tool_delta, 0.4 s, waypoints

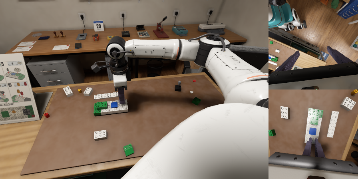R -59 450 411, 0 100 0, -16 0 99, 14. L -454 97 -147, 0 100 0, -73 0 -68, 128. Base. Head -43 43. Camera 1372, 0 68 73, 100 0 0

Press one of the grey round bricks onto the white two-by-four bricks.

R498500504500500500486 L500500500
